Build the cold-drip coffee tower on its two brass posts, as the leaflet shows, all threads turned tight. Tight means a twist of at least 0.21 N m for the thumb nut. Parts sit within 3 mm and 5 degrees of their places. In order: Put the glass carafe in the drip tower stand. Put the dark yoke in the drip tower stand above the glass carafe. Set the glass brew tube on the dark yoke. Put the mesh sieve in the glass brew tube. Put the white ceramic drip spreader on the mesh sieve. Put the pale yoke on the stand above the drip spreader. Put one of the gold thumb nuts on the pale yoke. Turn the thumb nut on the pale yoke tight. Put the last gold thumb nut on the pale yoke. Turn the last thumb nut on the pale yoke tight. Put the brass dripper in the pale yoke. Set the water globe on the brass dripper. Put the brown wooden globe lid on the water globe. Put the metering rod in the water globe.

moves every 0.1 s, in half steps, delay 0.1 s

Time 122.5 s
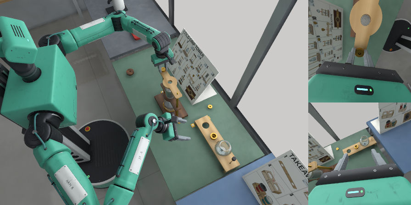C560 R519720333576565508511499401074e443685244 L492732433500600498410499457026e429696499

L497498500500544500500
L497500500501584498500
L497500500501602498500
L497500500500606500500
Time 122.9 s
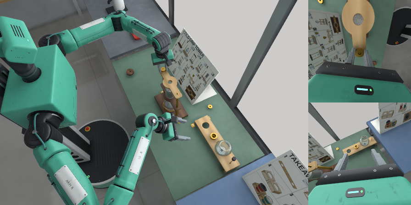C560 R519720333576565508511499401074e443685244 L492732433500600498401500487026e429696499

L497500500500608500500e500492500
L497500500500608500500
L497500500500606500500
L497500500500606500500
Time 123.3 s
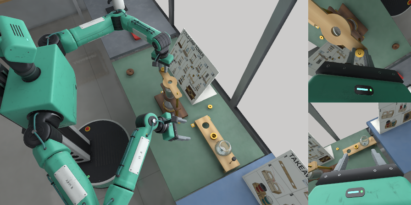C560 R519719333576565508511499401074e443685244 L492732433499600499421500561026e429694499

L498500499501608498500e501494498
Re503504502 L498500499500608497500
L498500499500606500500e504490498
L498500499500608500500
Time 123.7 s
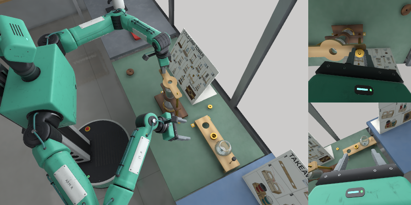C560 R519719333576565508511499401074e443685244 L492732433500600500486500599026e429693499

L497500498500608500500
L497500498501608498500
L497500498501606498500
L497500498500608500500e500492500
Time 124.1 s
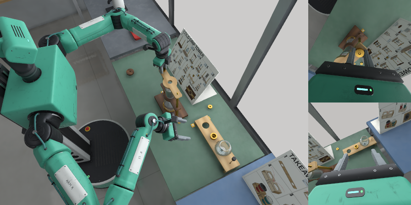C560 R519719333576565508511498401074e443685244 L492732433500600500561500580026e429692499

L497500498500608500500
L497500498501606498500
L497500498501608498500
L497500498500608497500
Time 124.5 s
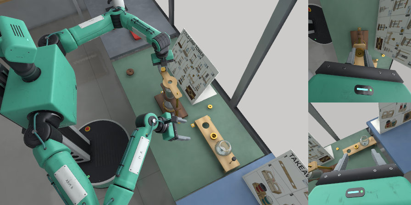C560 R519720333576565508511498401074e443685244 L492732433500600500599499513026e429691500

L497500498498606499500
L496500499498606499500e498496503
L496500499498606499500
L496500499501608498500
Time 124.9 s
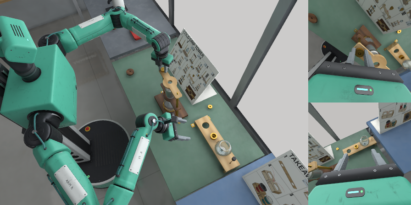C560 R519719333576565508511499401074e443685244 L492732433501600500580499440026e429690500

L496500499501608498500
L496500499498608499500
L496500499500608500500e499498502
L496500499500602500500
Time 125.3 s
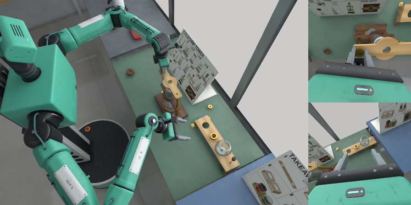C560 R519720333576565508511499401074e443685244 L492732433501600499513499401026e428690500

L496500499500584500500
L496500499498566499500
L497498500498548499500
L498498499500536500500
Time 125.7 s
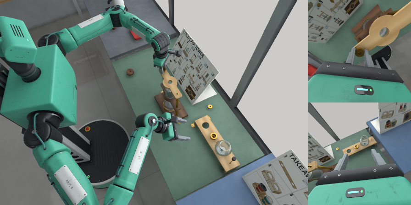C560 R519719333576565508511499401074e443685244 L492732433501600499454499411027e428690501

L498498499500520500500
hold
hold
L496498499500502500512
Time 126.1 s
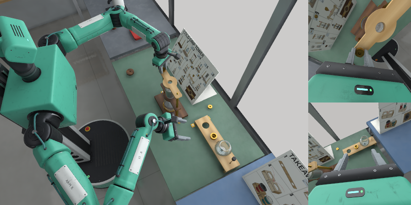C560 R519720333576565508511499401074e443685244 L492732433501600499440500420026e428690501

hold
hold
hold
L499498502498492499500
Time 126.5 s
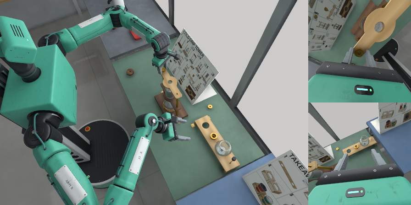C560 R519720333576565508511499401074e443685244 L492732433501600499440500420038e428690500

L499498502498456499500e500498500
L497498500499416502500
L497498500499396502500
L497498500500402500500e501500498
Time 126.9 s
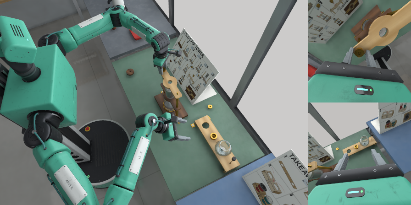C560 R519719333576565508511499401074e443685244 L492732433501600498467499406038e428690501

L497498500500436500500
L497498500500476500500
L497498500500496500500
hold
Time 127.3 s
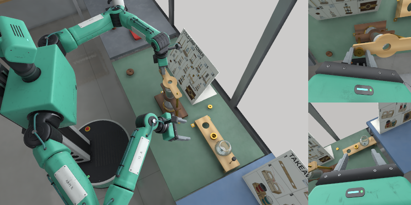C560 R519720333576565508511499401074e443685244 L492732433501600499514499401038e428689501

L499498502500500500479
hold
hold
hold
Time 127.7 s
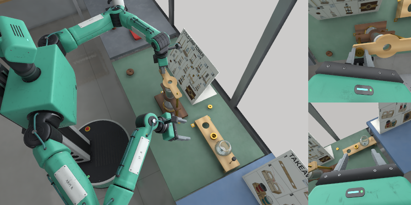C560 R519719333576565508511499401074e443685244 L492732433501600499514499401026e428689501

L497498500500506500500
L497500500500528500500
L497500500498552499500
L497500500498566499500
L497500500500568500500
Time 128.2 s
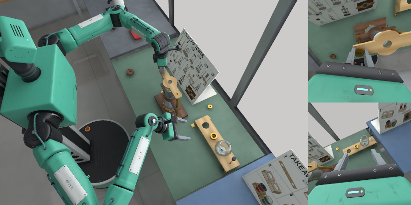C560 R519719333576565508511499401074e443685244 L492732433501600499496499400027e428690501

L498500499500564500500
L498498499500556500500
L497498498498546499500
L496498499498534499500
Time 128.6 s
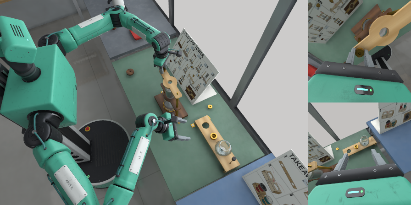C560 R519720333576565508511499401074e443685244 L492732433501600499454499411027e428690500

L496498499500520500500e500496500
L497498500500508500500
hold
hold
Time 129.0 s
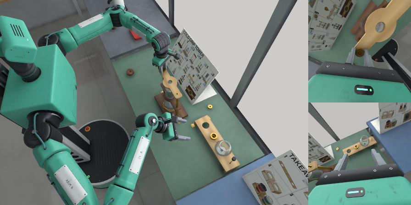C560 R519719333576565508511499401074e443685244 L492732433501600498440499420027e428689501

L498498499500500500519
hold
hold
hold
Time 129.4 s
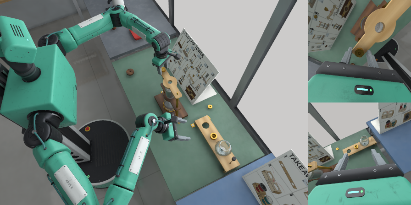C560 R519720333576565508511499401074e443685244 L492732433501600498440499420046e428689500

L496486502
L496462502
L491448508498494493500
L483450520495486484500
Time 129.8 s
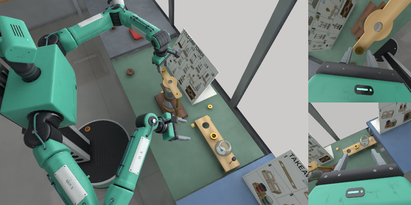C560 R519720333576565508511499401074e443685244 L492727433501600498440499420046e429688501

L475464534493478475500
L473482540493476472500
L471494539493474472500
L473498537493474472500
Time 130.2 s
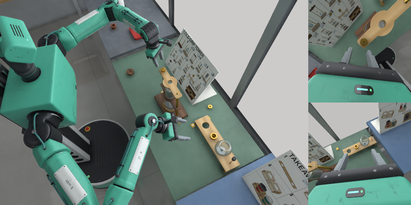C560 R519719333576565508511499401074e443685244 L487721440519598496454505411046e420686510

L473496537493474472500e442506549
L471496539493474472500e440508545
L471494539493474470500e435508544
L471494539491476471500e438508536
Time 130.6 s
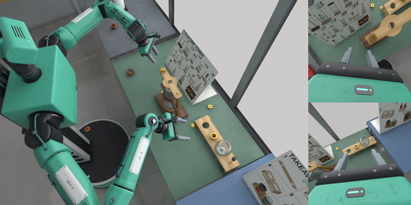C560 R519719333576565508511499401074e443686244 L482720448540592497473508404046e407688521

L469498539493476472500
L471494539493474472500
L471492539493474472500
L470494540493474472500
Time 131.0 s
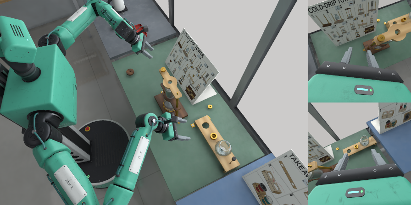C560 R519719333576565508511499401074e443685244 L476720456558581501494506400046e393690529

L471494539493476472500
L471494536495476474500
L475494531495480476500
L481496523496484482500
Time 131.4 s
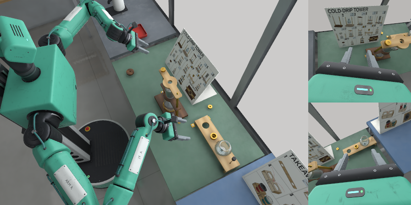C560 R519719333576565508511499401074e443685244 L470719464572568510512501401046e380692534

L489498514497490490500
hold
hold
L498498499
hold
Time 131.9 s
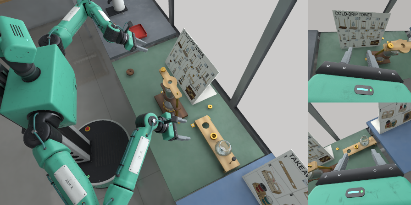C560 R519720333576565508511498401074e443685244 L468719466576564513518499402046e375693535

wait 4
L497498498
hold
hold
hold
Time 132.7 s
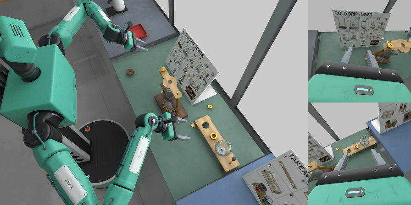C560 R519719333576565508511498401074e443685244 L468719466576564513518499402046e375693535

B501498504
B505491514
B511481529
L502500497 B517471544
B522464556
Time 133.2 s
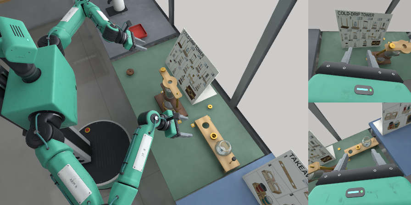C560 R523719338576565511515498401074e451685245 L466719469575564516522499402046e371693533

B525458565
B528455571
B529453575
B528454573
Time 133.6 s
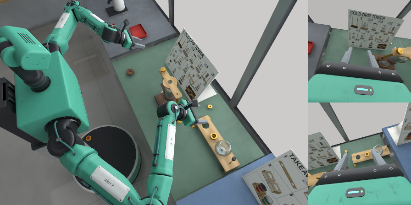C560 R541720357572565524533499406074e486685252 L461719475571564530539499408046e356693521

B525458565
B523463558
B518471546
B512480532
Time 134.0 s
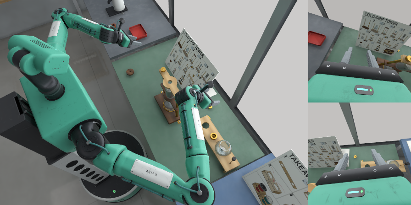C560 R556720380566565538551499414074e522685267 L455719480564564543557499418046e341693506

B506490517
hold
hold
hold
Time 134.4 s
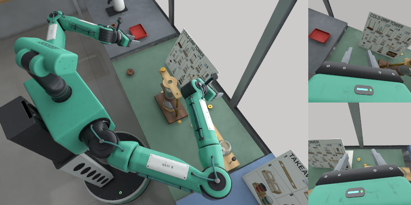C560 R559720388564565542556499417074e533685274 L452719482561564547562499421046e337693500

hold
hold
hold
hold
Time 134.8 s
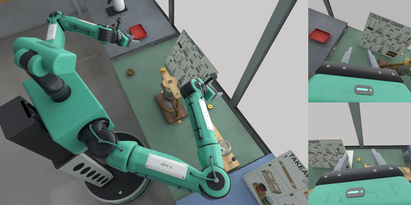C560 R559720389564565542556498417074e533685274 L452719483561564547562499421046e337693501

R503508502502508504478
R511522506503516510500
R514538511501522516500
R519546511501528518500
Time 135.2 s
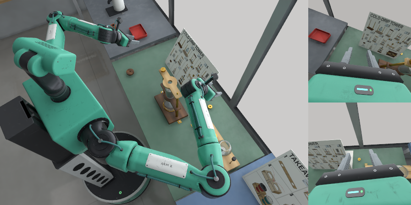C560 R560722389564566539551501414052e533686276 L452719482561564547562499421046e337693501

R520550513503532520500
R522550514505532521500
R519552514503532522500
R521552515503532522500
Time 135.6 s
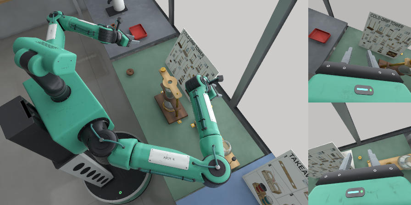C560 R564733392561575527531509405052e536690285 L452719483561564547561499421046e338693501

R521552515505532521500
R521548515505532521500
R519550514503532520500
R519550514503532520500e502520548
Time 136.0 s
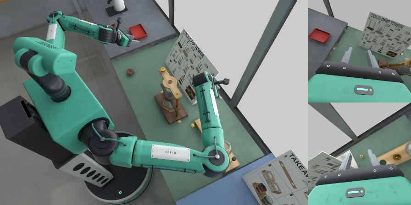C560 R569744396552584515505515401052e537695295 L452719483561564547562499421046e337693501

R518550516503532522500e500518550
R520548517505532521500
R515552516503532520500
R509554514505532521500
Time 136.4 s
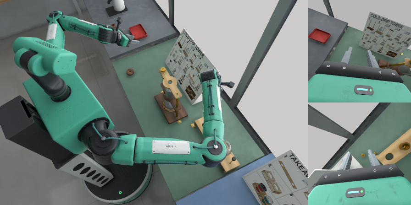C560 R574755399541591506480516403052e537699305 L452719483561564547562499421046e337693501

R503554512505532521500
R496558509505532521500
R488560509505532521500
R484562508502532521500
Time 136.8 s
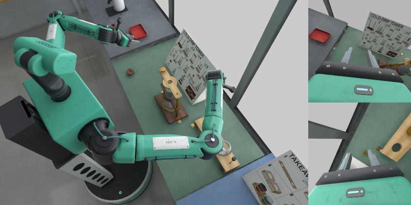C560 R575768402527596500455513412052e535705313 L452719483561564547562499421046e337693501

R478564509502530521500
R474566508505530521500
R474564505506530519500e488532526
R476556505504528518500
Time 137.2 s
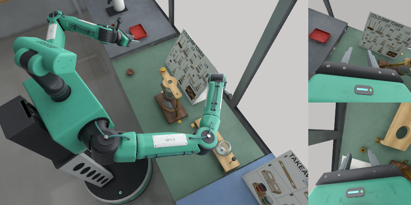C560 R571782405512599498434506425052e532713320 L452719483561564547562499421046e337693501

R483540503502522514500
R486528502501514508500
R493512500502506504500
hold
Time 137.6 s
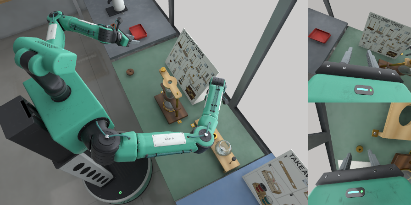C560 R567791406501600499422500437052e530718323 L452719483561564547562499421046e337693501

hold
R500498500500500500500
hold
R498498499
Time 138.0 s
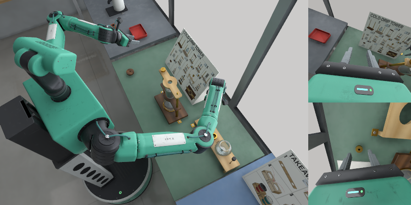C560 R567792406500600499422500438052e530719323 L452719483561564547561499421046e337693501

hold
hold
R500516500
R500536500
R499544502
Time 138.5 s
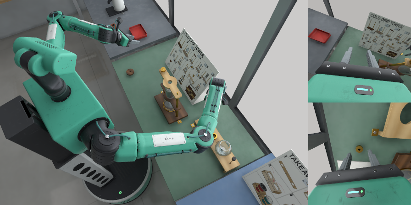C560 R567793406500600499422500438052e530719323 L452719483561564547561499421046e337693501

R500540500502500501500
R498532499
R498526499
R498514499
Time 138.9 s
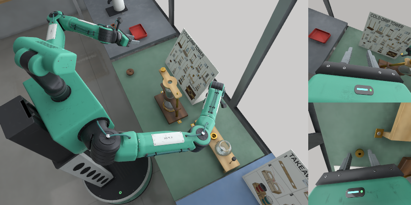C560 R567802406499600500422499438052e528723326 L452719483561564547561499421046e337693501

hold
hold
hold
R501498498500500500466
hold
